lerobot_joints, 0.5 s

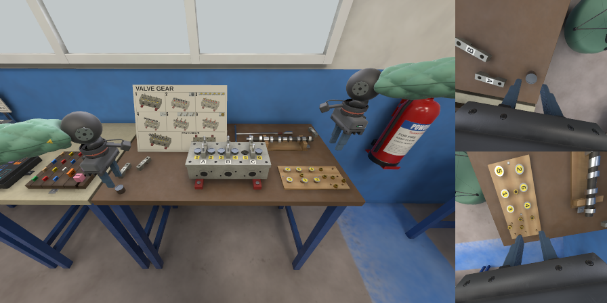R joints -40 120 34 118 106 -71 -47, 653 -391 153, 0 0 -100, 100 3 0, 32. L joints 97 78 -102 130 -92 85 -38, 557 396 70, 0 0 -100, -100 0 0, 40. Torso joints 563. Base. Head 0 39. Camera 144 1 533, 77 0 -63, 0 -100 0
{"right_j1.pos": -40.0, "right_j2.pos": 120.4, "right_j3.pos": 34.3, "right_j4.pos": 118.4, "right_j5.pos": 105.8, "right_j6.pos": -70.9, "right_j7.pos": -47.2, "right_grip.pos": 29, "left_j1.pos": 97.1, "left_j2.pos": 78.3, "left_j3.pos": -101.8, "left_j4.pos": 130.5, "left_j5.pos": -92.4, "left_j6.pos": 85.0, "left_j7.pos": -38.1, "left_grip.pos": 36, "t1.pos": 563.1, "forward.pos": 0.0, "left.pos": 0.0, "turn_left.pos": 0.0, "pan.pos": 0.0, "tilt.pos": 39.0}

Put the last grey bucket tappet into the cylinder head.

{"right_j1.pos": -39.9, "right_j2.pos": 120.4, "right_j3.pos": 34.3, "right_j4.pos": 118.5, "right_j5.pos": 105.8, "right_j6.pos": -71.0, "right_j7.pos": -47.2, "right_grip.pos": 29, "left_j1.pos": 96.9, "left_j2.pos": 78.3, "left_j3.pos": -101.8, "left_j4.pos": 130.5, "left_j5.pos": -92.5, "left_j6.pos": 85.0, "left_j7.pos": -38.0, "left_grip.pos": 36, "t1.pos": 562.7, "forward.pos": 0.0, "left.pos": 0.0, "turn_left.pos": 0.0, "pan.pos": 0.0, "tilt.pos": 39.1}
